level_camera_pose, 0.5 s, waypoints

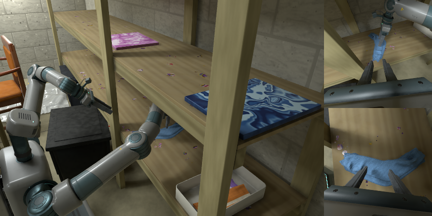R -16 822 1291, -7 94 33, 98 0 21, 80. L -295 671 1227, 70 67 23, 32 0 -95, 34. Base. Camera 878, 0 47 88, 100 0 0
R496705573493594533598500521080 L426668557570567523532500405034 B500500500

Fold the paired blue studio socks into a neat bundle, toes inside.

R495716574493594532598500522080
